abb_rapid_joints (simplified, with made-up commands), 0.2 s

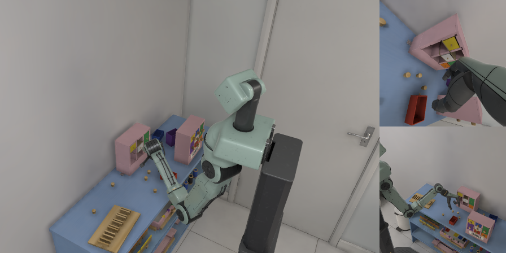R joints 31 15 108 -24 -82 -15, 521 -379 142, -26 -43 -86, 85 -52 0, 45, tips 19 12 149, 20 100 150, 8 52 90, -13 48 79. Torso joints 666. Base. Camera -113 918 1375, 27 -77 -57, -92 -38 8
MoveAbsJ [30.8,15.0,107.6,-24.4,-82.3,-15.3], v10, fine, tool0;
g_MoveTo 45.1;
Set_thumb [19.4,11.8,148.7];
Set_index [19.6,99.5,149.8];
Set_middle [7.8,52.5,89.5];
Set_ring [-13.5,48.3,79.5];
Set_torso [665.7];
Set_base [0.0,0.0,0.0];

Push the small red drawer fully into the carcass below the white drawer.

MoveAbsJ [29.5,16.5,104.4,-30.8,-84.8,-6.6], v150, fine, tool0;
g_MoveTo 44.9;
Set_thumb [19.3,11.5,148.7];
Set_index [19.6,99.7,149.8];
Set_middle [7.8,52.5,89.6];
Set_ring [-13.5,48.5,79.1];
